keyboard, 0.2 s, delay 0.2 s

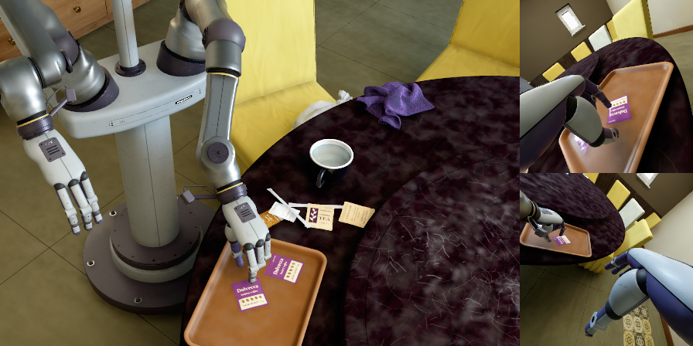R -326 895 842, 0 100 0, 64 0 -77, 106, tips 16 -12 136, 28 115 137, 5 116 138, -18 116 134. L 2 1089 839, 8 97 -21, -56 22 80, 20, tips 16 -22 137, 25 -81 138, 6 -36 99, -11 -30 88. Camera 1128, 2 69 72, 100 -3 0

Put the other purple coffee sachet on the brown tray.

L> d24 r23 w22 i2 q5 j2 z17 thumb 0 10 0 index 1 -10 0
